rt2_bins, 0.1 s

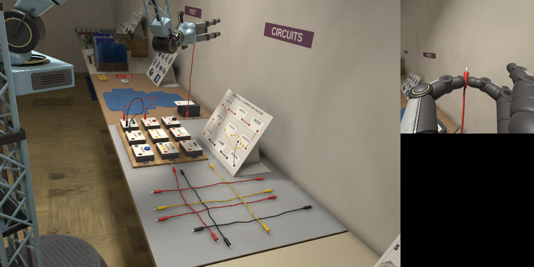R 817 -133 563, 96 18 21, 18 -98 3, 4, tips 0 -17 158, 30 95 176, 0 10 161, -30 95 176. Base. Camera -431 -1201 712, 72 58 -39, 65 -75 8

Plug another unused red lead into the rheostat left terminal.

0 145 136 125 128 127 127 255 128 128 128 128 128 128 128 128 128 128 128 128 128 128 128
